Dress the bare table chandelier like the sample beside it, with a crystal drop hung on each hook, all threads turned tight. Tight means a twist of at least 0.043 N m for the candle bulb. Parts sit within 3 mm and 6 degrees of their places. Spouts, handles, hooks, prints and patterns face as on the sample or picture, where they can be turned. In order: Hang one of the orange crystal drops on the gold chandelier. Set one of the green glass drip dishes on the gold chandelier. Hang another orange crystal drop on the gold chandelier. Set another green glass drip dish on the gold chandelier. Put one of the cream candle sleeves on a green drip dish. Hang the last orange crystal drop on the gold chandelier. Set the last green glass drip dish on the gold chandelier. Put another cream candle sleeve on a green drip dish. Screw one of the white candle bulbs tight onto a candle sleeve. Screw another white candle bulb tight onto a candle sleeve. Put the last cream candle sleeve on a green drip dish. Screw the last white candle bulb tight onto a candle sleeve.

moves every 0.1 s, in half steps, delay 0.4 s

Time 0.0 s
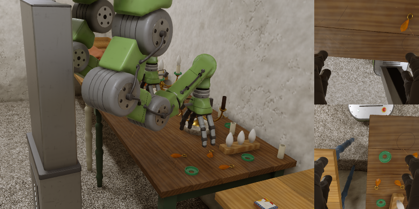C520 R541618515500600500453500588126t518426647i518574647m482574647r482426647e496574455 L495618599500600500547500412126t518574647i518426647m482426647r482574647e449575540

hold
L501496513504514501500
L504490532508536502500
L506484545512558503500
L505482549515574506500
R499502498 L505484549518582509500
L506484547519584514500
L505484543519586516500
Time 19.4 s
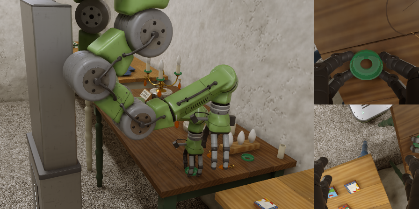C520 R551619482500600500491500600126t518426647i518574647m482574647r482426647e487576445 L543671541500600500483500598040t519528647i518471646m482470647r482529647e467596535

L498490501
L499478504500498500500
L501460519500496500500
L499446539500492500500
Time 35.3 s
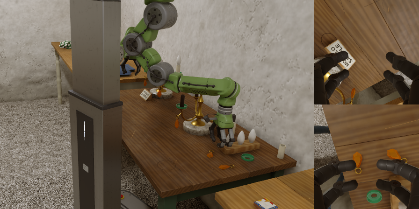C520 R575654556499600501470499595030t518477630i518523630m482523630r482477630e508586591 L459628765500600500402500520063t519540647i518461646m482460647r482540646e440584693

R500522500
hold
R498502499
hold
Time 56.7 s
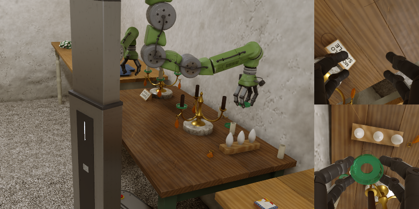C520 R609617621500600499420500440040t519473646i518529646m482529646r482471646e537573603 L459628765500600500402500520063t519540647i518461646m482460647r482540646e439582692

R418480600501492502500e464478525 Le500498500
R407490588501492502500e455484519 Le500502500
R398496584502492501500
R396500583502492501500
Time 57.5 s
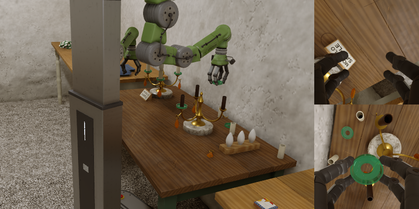C520 R578607666501600499428500430040t519473646i518529646m482529646r482471646e524567616 L459628765500600500402500520063t519540647i518461646m482460647r482540646e439582692

R475536528
R492524508
hold
hold
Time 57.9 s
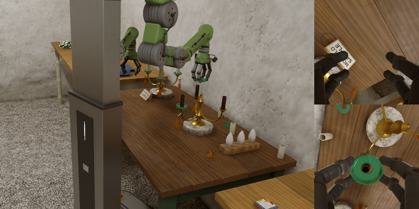C520 R562612682501600499431500428040t519473646i518529646m482529646r482471646e520571621 L459628765500600500402500520063t519540647i518461646m482460647r482540646e439582692

hold
hold
hold
hold
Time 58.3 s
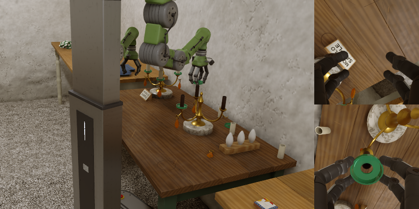C520 R561615683500600500431500428040t519473646i518529646m482529646r482471646e520573622 L459628765500600500402500520063t519540647i518461646m482460647r482540646e439582692

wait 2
R501508498
R501516498
R501518498
R499520498
R499532498
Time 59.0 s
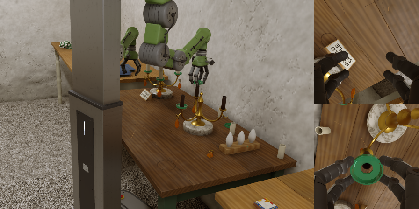C520 R561615683500600500431500427040t519473646i518529646m482529646r482471646e520573622 L459628765500600500402500520063t519540647i518461646m482460647r482540646e439582692

R499548498
R499560498t499510498i501482495m501484496r501517496
R499562498
R500548500
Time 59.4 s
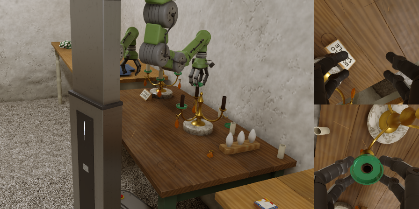C520 R561619683500600500431500428040t519473646i518529646m482529646r482471646e520576621 L459628765500600500402500520063t519540647i518461646m482460647r482540646e439582692

R498532499
R499516498
R499504498500500500500
hold
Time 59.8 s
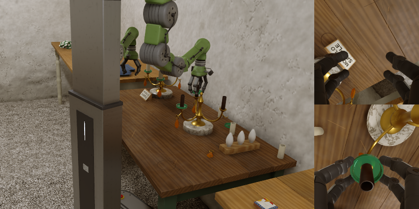C520 R561632683500600500431500428040t518472647i518529646m482529646r482471646e519582620 L459628765500600500402500520063t519540647i518461646m482460647r482540646e439582692

hold
R501500498500500500500
hold
hold
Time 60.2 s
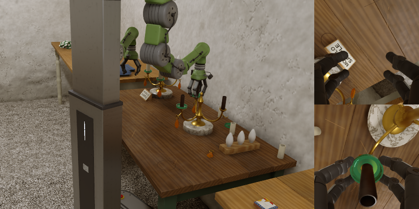C520 R561634684500600500431500428040t518473647i518529646m482529646r482471646e519583620 L459628765500600500402500520063t519540647i518461646m482460647r482540646e439582692

hold
R499502498t500509497i501485496m501486496r501514496
R499504498500502500500t500504499i500494499m500494499r500506499
Rt500499500i500501500m500501500r500499500
R499498498t500499500i500501500
R499476498t500498500i500502500m500502500r500499500
R501448498t500498500i500502500m500502500r500498500
R508418494500498500500t500495500i500504500m500504500r500496500
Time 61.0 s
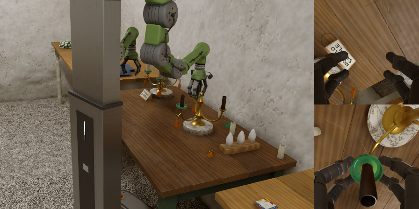C520 R561634684500600500431500428041t519472647i518529646m482530646r482471646e519583620 L459628765500600500402500520063t519540647i518461646m482460647r482540646e439582692

R519406484500492500500t500490500i500509500m500510500r500490500
R551440464500482500500i500508500m500508500r500492500
R586490445498472501500m500505500
R605518442498462501500
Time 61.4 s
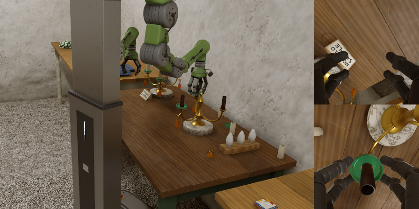C520 R561627683500600500431500428046t519469647i518532646m482532646r482469646e520578621 L459628765500600500402500520063t519540647i518461646m482460647r482540646e439582692

R610530449500458500500
R611538458501454498500
R608544462501452498500
R599556457501452498500
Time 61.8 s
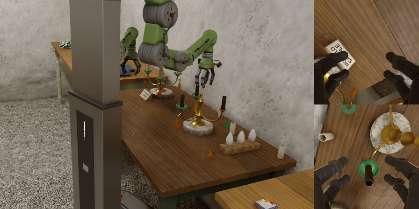C520 R575617675499600499443499418063t519460647i518539646m482540646r482461646e526573620 L458628765500600500402500520063t519540647i518461646m482460647r482540646e439582692

R585566447501452498500
R562574432502454499500
R537578421503458497500
R505576421501466496500
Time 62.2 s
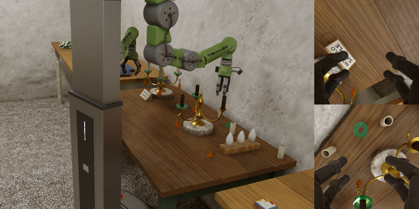C520 R599626666499600499475499403064t519460647i518540646m482540646r482460646e539571621 L459628765500600500402500520063t519540647i518461646m482460647r482540646e439582692

R484570429501474498500
R485558456501484498500
R494544484501492498500
R499524498
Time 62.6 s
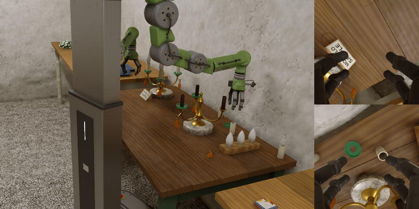C520 R610642651499600500507500400064t519460647i518540646m482540646r482460646e542576614 L459628765500600500402500520063t519540647i518461646m482460647r482540646e439582692

R498508499
hold
hold
hold
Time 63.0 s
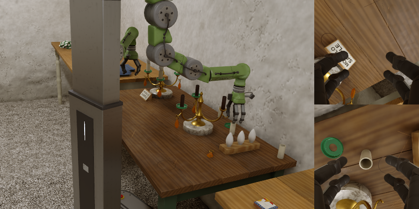C520 R608653643499600500518500402064t519460647i518540646m482540646r482460646e539580611 L459628765500600500402500520063t519540647i518461646m482460647r482540646e439582692

hold
R500522500t500505500i500495500m500495500r500505500
R500542500
R498544499t500505500i500495500m500495500r500505500
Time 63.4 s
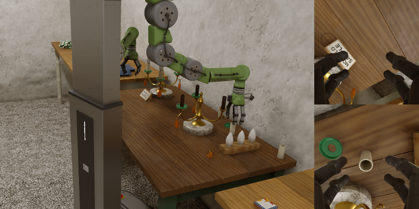C520 R608653643500600500518500402064t519460647i518540646m482540646r482460646e539580611 L459628765500600500402500520063t519540647i518461646m482460647r482540646e439582692

R499534498t500505500i500495500m500495500r500505500
R499520498t500505500i500495500m500495500r500505500
Rt500505500i500495500m500495500r500505500
Rt500505500i500495500m500495500r500505500
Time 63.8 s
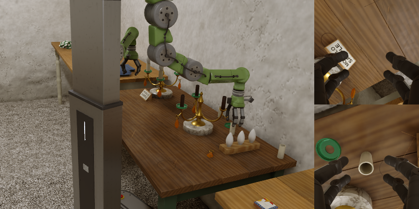C520 R608659643500600500518500402056t519464647i518536646m482536646r482464646e540582612 L459628765500600500402500520063t519540647i518461646m482460647r482540646e439582692

Rt500505500i500495500m500495500r500505500
Rt500505500i500495500m500495500r500505500
Rt500505500i500495500m500495500r500505500
Rt500505500i500495500m500495500r500505500
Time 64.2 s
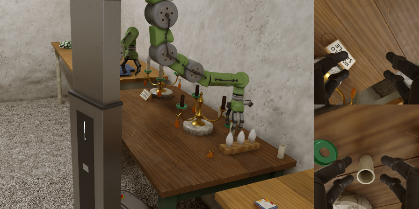C520 R608663643500600500518500402045t519470647i518531646m482531647r482469647e540582612 L459628765500600500402500520063t519540647i518461646m482460647r482540646e439582692

Rt500505500i500495500m500495500r500505500
Rt500505500i500495500m500495500r500505500
Rt500505500i500495500m500495500r500505500
Rt500505500i500495500m500495500r500505500
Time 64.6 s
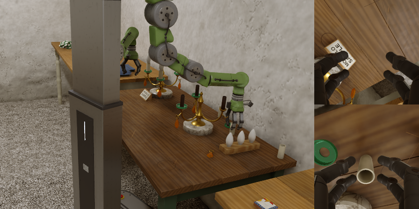C520 R608663643500600500518500402033t519476647i518525646m482525646r482475647e540582612 L459628765500600500402500520063t519540647i518461646m482460647r482540646e439582692

Rt500505500i500495500m500495500r500505500
Rt500505500i500495500m500495500r500505500
Rt500505500i500495500m500495500r500505500
Rt500505500i500495500m500495500r500505500
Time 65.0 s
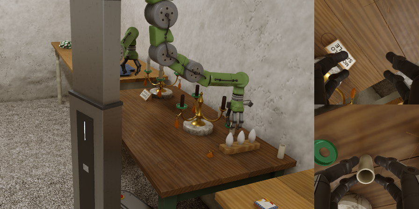C520 R608663643500600500518500402021t519482647i518520646m482519646r482481647e540582612 L459628765500600500402500520063t519540647i518461646m482460647r482540646e439582692

Rt500505500i500495500m500495500r500505500
Rt500505500i500495500m500495500r500505500
Rt500505500i500495500m500495500r500505500
Rt500499500i500495500m500501500r500505500
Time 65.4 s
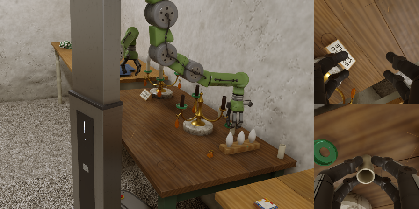C520 R608663643500600500518500402010t519488647i518514647m482514647r482486647e540582612 L459628765500600500402500520063t519540647i518461646m482460647r482540646e439582692

R498502499i500494500m500501500r500506500
Rt500504498i500495498m500494498r500505498
Rt500510496i500492495m500487495r500508495
Rt500513495i500489494m500484493r500511494
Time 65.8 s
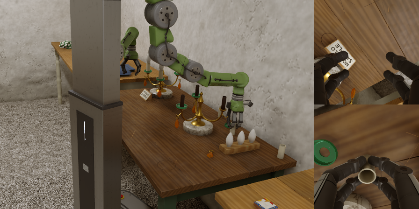C520 R608663643500600500518500402000t519493647i518510647m482510647r482491647e540582612 L459628765500600500402500520063t519540647i518461646m482460647r482540646e439582692

Rt499510496i500488494r500513494
Rr500512494
R499498498t499507497i500489495m500490495r500510495
R498488499t499506497i500491496m500491496r500508496
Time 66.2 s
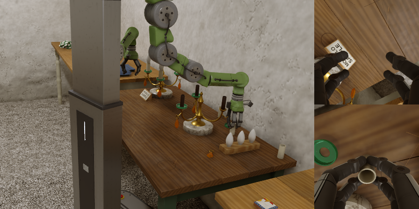C520 R608663643500600500518500402000t519494646i518507646m482508646r482493646e540583612 L459628765500600500402500520063t519540647i518461646m482460647r482540646e439582692

R501474504
R504458522500504500500
R507444543500508500500
R502434569500512500500
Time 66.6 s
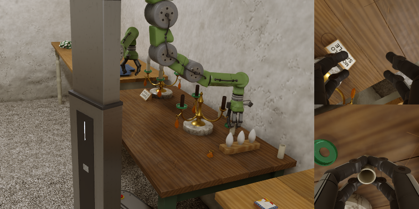C520 R608662643500600500518500402000t519495646i518507646m482507646r482494646e540582612 L459628765500600500402500520063t519540647i518461646m482460647r482540646e439582692

R487426584500516500500
R460418576500520500500
R432412558500522500500r500509496
R417412545499524502500t499507497i500489495m500489496r500510496
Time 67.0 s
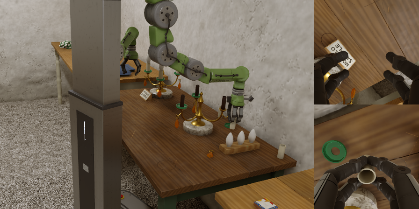C520 R609650652500600500512500401000t519495646i518507646m482507646r482493646e542578616 L459628765500600500402500520063t519540647i518461646m482460647r482540646e439582692

R415412539499524502500t499508496i500488494m500488495r500511495
R413414538499524502500i500487494m500487494r500512494e460470503 Le500502500
R412416540499524502500
R410416539499522502500
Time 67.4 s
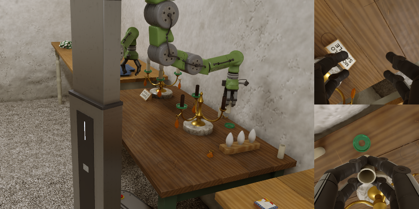C520 R599634666501600500498500400000t519495646i518507646m482507646r482493646e535575620 L459628765500600500402500520063t519540647i518461646m482460647r482540646e439582692

R409420537499520502500
R411430536499518502500
R418450533499516502500
R446488522499510502500
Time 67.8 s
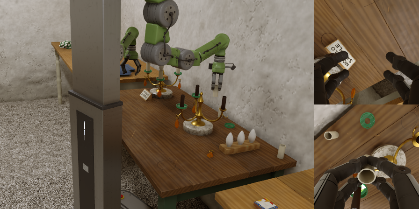C520 R580615675501600500480500402000t519495646i518507646m482507646r482494646e526568621 L459628765500600500402500520063t519540647i518461646m482460647r482540646e439582692

R475522510499504504500
R491524502499502502500t499507497i500490496m500490496r500510496
Rt499506498i500492497m500492497r500508497
hold
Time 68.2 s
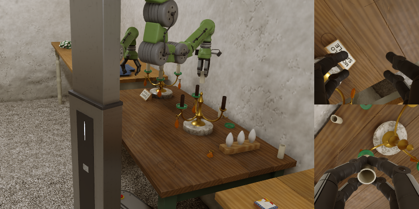C520 R562602683501600500468501405000t519495646i518507646m482507646r482494646e520564622 L458628765500600500402500520063t519540647i518461646m482460647r482540646e439582692

Ri500491496m500491496
Rt499506497
R501508498
R501514498
